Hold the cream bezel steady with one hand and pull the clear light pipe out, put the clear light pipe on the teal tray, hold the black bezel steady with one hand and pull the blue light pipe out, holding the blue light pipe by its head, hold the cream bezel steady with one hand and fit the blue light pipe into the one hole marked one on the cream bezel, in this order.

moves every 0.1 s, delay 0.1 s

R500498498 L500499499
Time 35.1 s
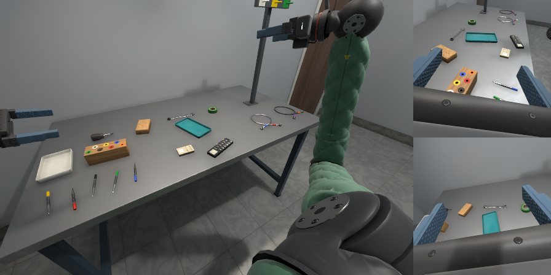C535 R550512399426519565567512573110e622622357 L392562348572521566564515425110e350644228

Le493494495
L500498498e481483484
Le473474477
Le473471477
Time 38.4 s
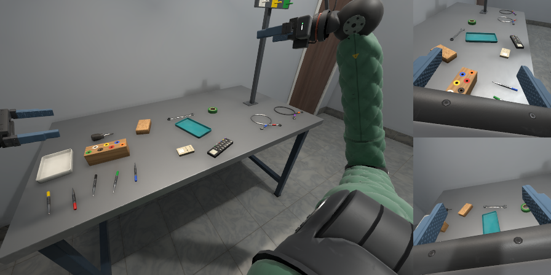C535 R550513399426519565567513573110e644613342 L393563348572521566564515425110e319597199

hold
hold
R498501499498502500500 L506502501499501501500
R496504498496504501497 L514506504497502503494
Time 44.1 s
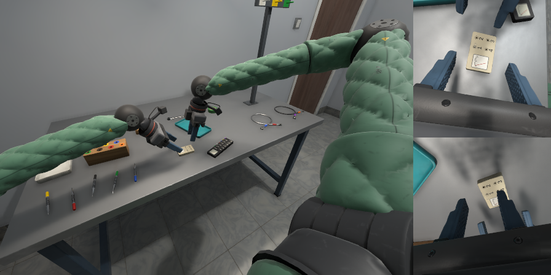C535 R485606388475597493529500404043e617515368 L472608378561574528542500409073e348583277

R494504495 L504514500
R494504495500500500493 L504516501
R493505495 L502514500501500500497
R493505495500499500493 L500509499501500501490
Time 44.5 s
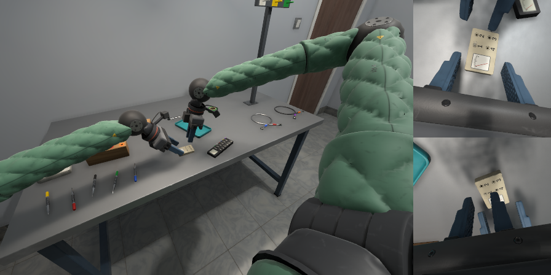C535 R483608387475597493529500404025e614514369 L474614379561574528542500409060e349586277

R493504495 L500504498
R494504495500500500495 L500500499500500500485
R494504495 L500499499
R495503496
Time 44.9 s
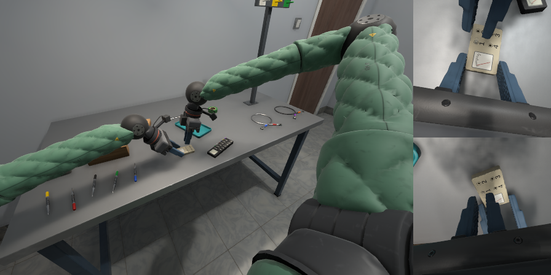C535 R480611385476597492530500404013e610512371 L474617379560574528542500409044e350587277

R497501497
hold
L500500499
hold
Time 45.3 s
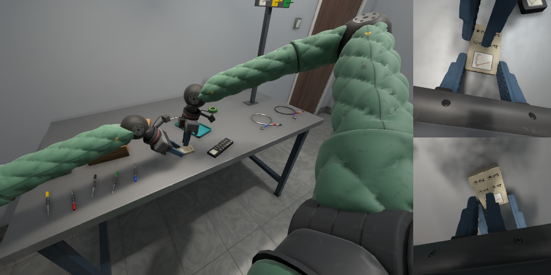C535 R479612385475597492529500404013e608512372 L474617379561574529542501409044e350587277

hold
R500502499
R500505499
R500507499e495508506
R500505499e496508506
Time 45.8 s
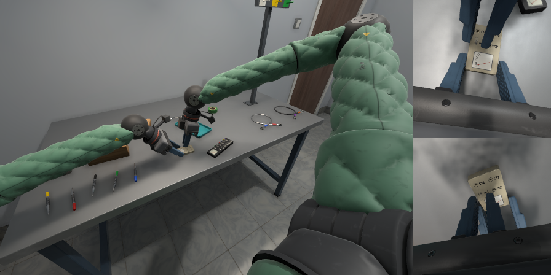C535 R479614385475597492529500404013e608512372 L474617379561574528542501409044e350588277

R500502499e496504504
R500499499e495501503
Re496502503
R500498499500499500487
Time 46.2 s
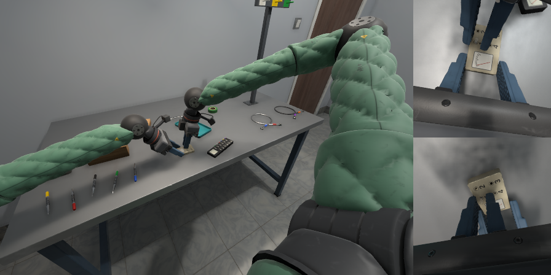C535 R479615385475597492529500404013e608514373 L474617379561574529542501409044e350588277

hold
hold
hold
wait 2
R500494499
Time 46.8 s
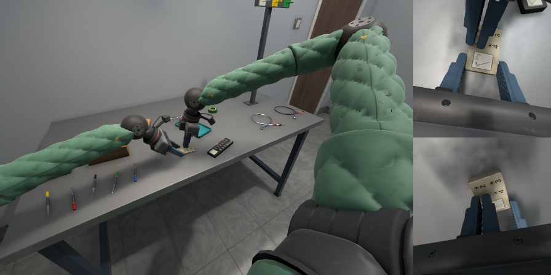C535 R479615385475597492530500405004e608514373 L474617379561574528542501409044e350588277

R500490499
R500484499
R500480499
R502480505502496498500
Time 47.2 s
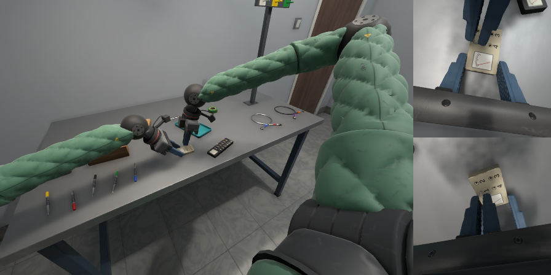C535 R479611385475597492530500405005e609513372 L474617379561574529542501409044e350588277

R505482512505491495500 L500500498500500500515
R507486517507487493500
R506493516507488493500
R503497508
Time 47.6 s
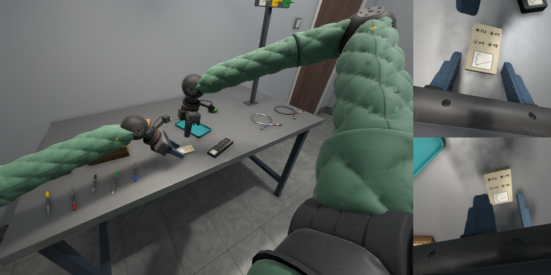C535 R481605391483599496543504410000e608509371 L474618379561574528542501409059e350588277

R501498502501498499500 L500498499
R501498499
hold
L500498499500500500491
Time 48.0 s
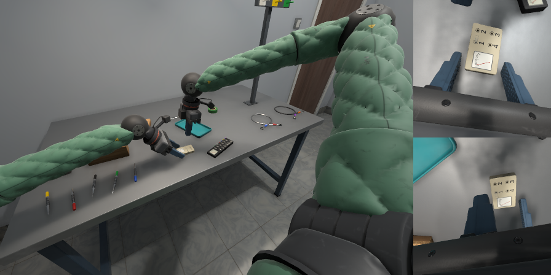C535 R482605392485599497547505412000e607507371 L474618379561574528542500409059e350588277

R499500497500501500500
R499502495499502501510 L500497499500499500482
R498504492498505503509
R496507489497507504512
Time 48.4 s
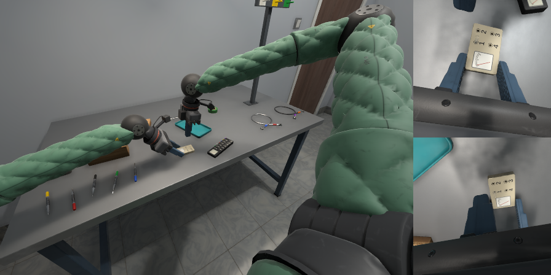C535 R481606391484599497545504411000e607508371 L474617379560574529543500410044e350587277

R495509487496509504500
R495509486495509504500
R496507488496507504500 L500499499
R497504492498505503500
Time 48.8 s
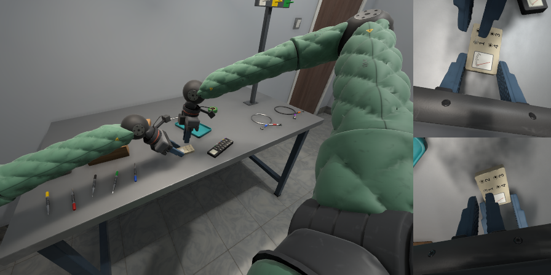C535 R479610386478597493533501406012e608510371 L474617379560574529543500410044e350587277

R499501495 L500499499
R499499497500501500503
hold
hold
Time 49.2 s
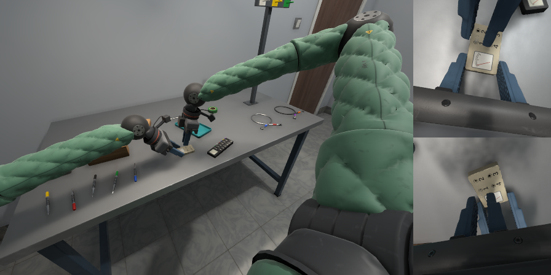C535 R478611385476597493529500404015e608511371 L474618379560574529543500410044e350587277

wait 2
R501502499500499501500
R501505499499499501497
R501506499 L500499499
R500505499500500500500
